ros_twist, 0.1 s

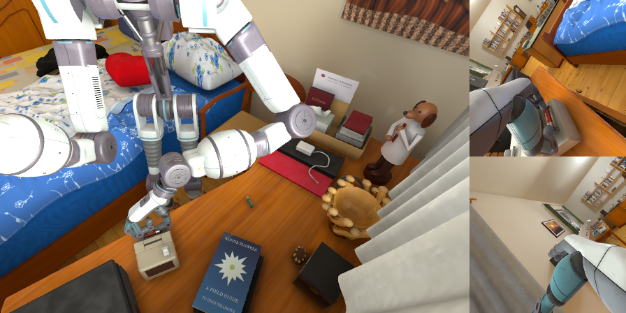R 763 -148 584, 75 66 -2, 63 -71 31, 119, tips 21 -14 152, 30 130 154, 6 130 155. L 495 26 64, 31 11 -95, -39 92 -2, 24, tips 24 -28 134, 25 -89 136, 9 -55 83. Camera 850 250 833, -67 6 -74, 3 100 5

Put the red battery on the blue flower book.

right_twist: {linear: {x: 0.000, y: 0.000, z: 0.000}, angular: {x: 0.00, y: 0.00, z: 0.00}}
right_gripper: {position: 0.119}
right_thumb: {thumb_x: 0.000, thumb_y: 0.000, thumb_z: 0.000}
right_index: {index_x: 0.000, index_y: 0.000, index_z: 0.000}
right_middle: {middle_x: 0.000, middle_y: 0.000, middle_z: 0.000}
left_twist: {linear: {x: 0.000, y: 0.000, z: 0.006}, angular: {x: 0.29, y: 0.12, z: 0.00}}
left_gripper: {position: 0.009}
left_thumb: {thumb_x: 0.000, thumb_y: 0.000, thumb_z: 0.000}
left_index: {index_x: 0.000, index_y: 0.000, index_z: 0.000}
left_middle: {middle_x: 0.000, middle_y: 0.000, middle_z: -0.012}
